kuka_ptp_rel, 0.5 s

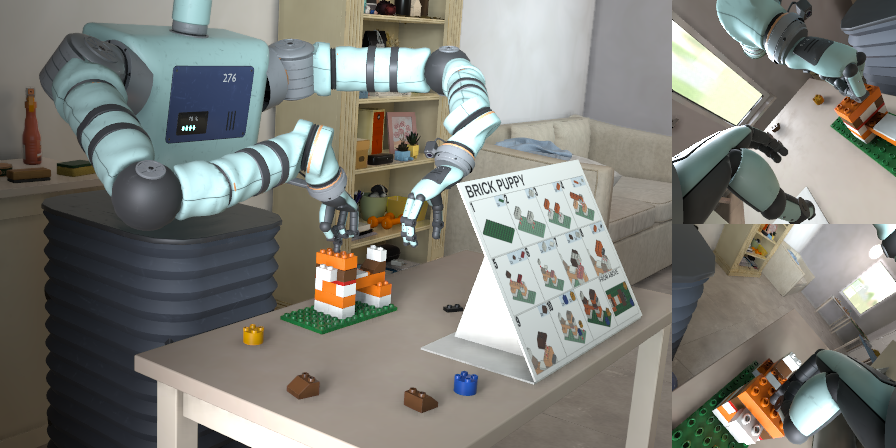R joints 64 31 -61 115 88 -77 18, 360 60 119, 1 0 -100, -1 100 0, 0, tips 18 37 68, 15 38 104, 5 36 62. L joints 89 59 -85 95 137 -56 -37, 499 99 160, 0 0 -100, 4 100 0, 58, tips 13 -4 104, 18 -75 105, 4 -75 105. Torso joints 218. Base. Camera 1219 -1027 467, -61 76 -22, 77 63 5

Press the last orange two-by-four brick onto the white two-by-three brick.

R: PTP_REL {A1 0.80, A2 0.00, A3 0.45, A4 -0.34, A5 0.77, A6 0.27, A7 -0.13}
R: SET_index({index_x -0.4, index_y 1.9, index_z -0.1})
L: PTP_REL {A1 0.00, A2 -0.09, A3 0.05, A4 -0.25, A5 0.16, A6 -0.17, A7 -0.09}
